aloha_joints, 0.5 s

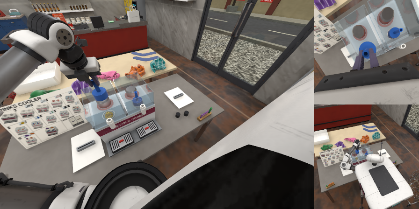R joints -62 102 61 112 80 96 140, 709 8 459, 34 -8 -94, -26 -97 -1, 16. Torso joints 672. Base. Camera 237 -40 742, 58 -34 -74, -51 -86 0
[-1.075, 1.787, 1.066, 1.959, 1.403, 1.673, 2.447, 0.15, 0.672, 0.000, 0.000, 0.000]

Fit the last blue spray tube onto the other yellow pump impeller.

[-1.147, 1.629, 1.262, 2.101, 1.601, 1.540, 2.442, 0.00, 0.672, 0.000, 0.000, 0.000]
